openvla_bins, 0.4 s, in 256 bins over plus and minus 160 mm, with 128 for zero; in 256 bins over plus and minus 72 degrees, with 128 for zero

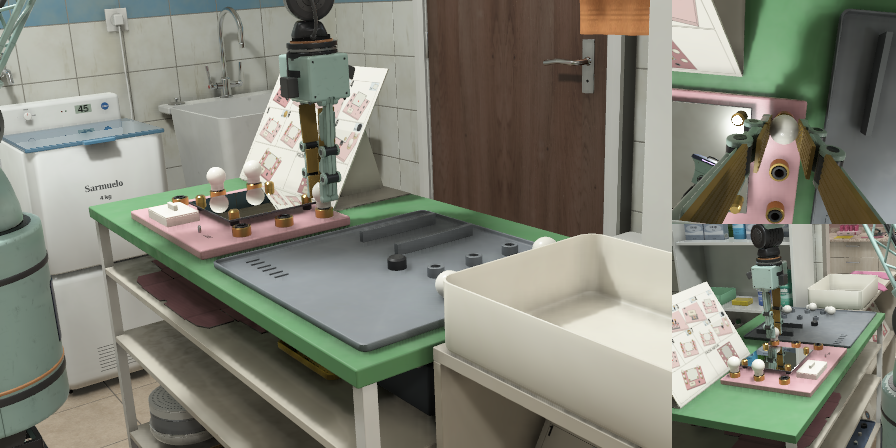R -26 -70 1539, 7 96 27, 49 21 -85, 37. Base. Camera 430, -7 -96 -27

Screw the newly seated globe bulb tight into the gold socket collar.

128 128 128 128 141 132 68 128 128 128
